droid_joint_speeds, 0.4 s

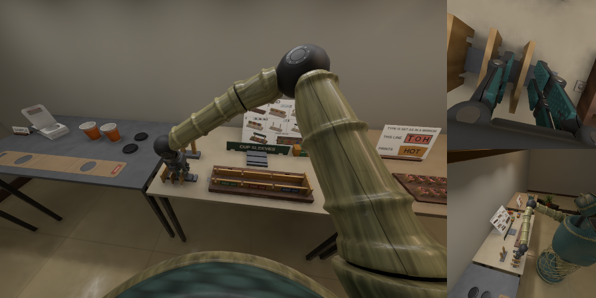R joints 116 -5 60 104 92 59 -72, 610 260 863, 30 -1 -95, -3 -100 0, 32. Torso joints 587. Base. Camera 134 8 1443, 75 7 -66, 9 -100 0

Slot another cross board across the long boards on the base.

[0.00, 0.00, 0.00, 0.00, 0.00, 0.00, 0.00, 0.99, 0.000, 0.000, 0.000, 0.000]
